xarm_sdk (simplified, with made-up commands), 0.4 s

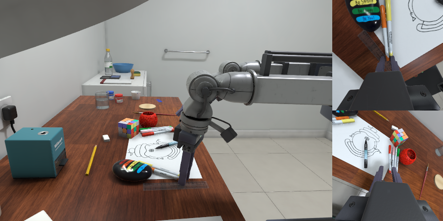R 744 -179 827, 68 0 -73, 33 -89 31, 25. L 777 112 764, 9 -5 -99, -50 -86 0, 16. Camera 872 568 1089, -9 -95 -31, -100 8 4
right.set_servo_cartesian([744.3, -179.4, 827.4, 157.3, -37.6, 34.4])
right.set_gripper_position(263)
left.set_servo_cartesian([776.6, 112.5, 764.4, 179.9, -5.9, -30.3])
left.set_gripper_position(172)

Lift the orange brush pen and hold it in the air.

right.set_servo_cartesian([744.2, -179.4, 827.3, 157.2, -37.7, 34.4])
left.set_servo_cartesian([781.3, 109.5, 764.3, 179.8, -6.0, -30.3])
